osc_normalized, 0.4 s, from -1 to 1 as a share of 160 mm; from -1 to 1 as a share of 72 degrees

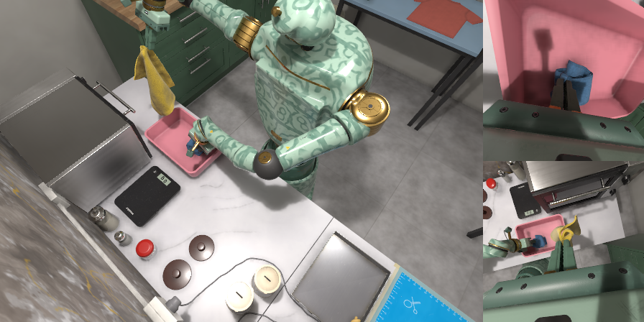R 375 -421 426, 39 -3 -92, 6 -100 6, 3. L 393 -210 46, 3 -31 -95, 6 -95 31, 4. Base. Camera 683 367 1026, -33 -36 -87, -74 68 0

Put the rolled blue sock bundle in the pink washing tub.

[0.000, 0.000, 0.000, 0.000, 0.000, 0.000, 0.94, -0.003, 0.047, -0.044, 0.013, -0.001, -0.001, 1.00, 0.000, 0.000, 0.000]
